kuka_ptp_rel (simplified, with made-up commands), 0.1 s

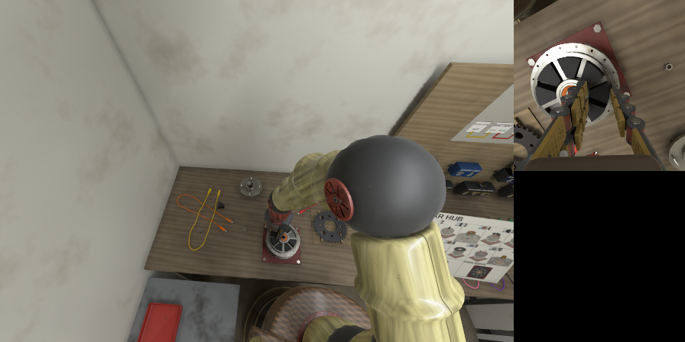R joints -39 6 38 116 0 20 -135, 335 245 125, -1 -1 -100, 12 99 -1, 32. Torso joints 293. Base. Camera 43 220 972, 53 19 -82, 35 -94 0

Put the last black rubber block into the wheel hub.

PTP_REL {A1 -1.17, A2 0.76, A3 -0.81, A4 -1.44, A5 -0.04, A6 1.65, A7 0.40}
GRIP(43.0)
